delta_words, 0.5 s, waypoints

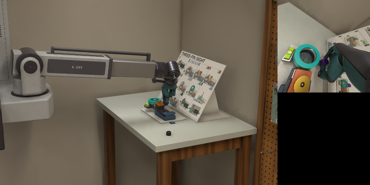R 135 696 2227, -1 100 0, -7 0 100, 3, tips 15 30 104, 18 64 105, 7 32 70, -8 28 64, -17 31 56. Base. Camera 733, 0 28 96, 100 0 0

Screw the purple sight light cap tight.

R right 1 cw 6 open 2t500498500i500501500m500500500l500500501 B500500500
